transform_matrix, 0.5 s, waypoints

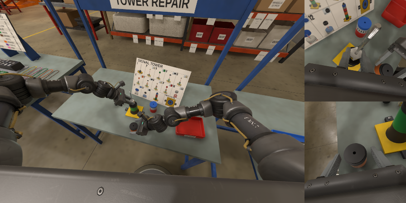R 408 136 42, 17 74 -65, 98 -22 0, 80. L 552 161 125, 20 -65 -73, -95 -30 0, 25. Base. Camera 127 4 665, 62 3 -78, 5 -100 0
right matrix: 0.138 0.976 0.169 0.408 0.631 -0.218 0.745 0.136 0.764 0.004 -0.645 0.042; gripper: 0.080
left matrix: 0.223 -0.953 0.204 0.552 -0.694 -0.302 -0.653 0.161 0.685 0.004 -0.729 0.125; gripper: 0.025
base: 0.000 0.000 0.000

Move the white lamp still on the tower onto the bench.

right matrix: 0.138 0.976 0.169 0.426 0.630 -0.218 0.745 0.095 0.764 0.004 -0.645 0.110
left matrix: 0.223 -0.953 0.205 0.552 -0.696 -0.303 -0.651 0.161 0.683 0.003 -0.731 0.217; gripper: 0.001
